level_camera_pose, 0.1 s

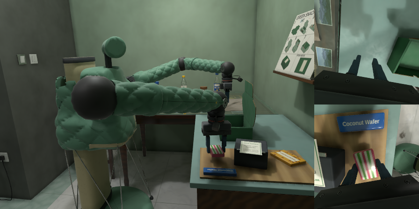R 225 407 848, 0 100 0, -100 0 4, 52. L 444 326 1409, 0 100 -1, -20 -1 -98, 34. Base. Camera 463, -1 23 97, 100 6 0
R556602462500600500400500504052 L611581602500600499480499402034 B500500500

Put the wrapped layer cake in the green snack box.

R562590465500600500401500490048
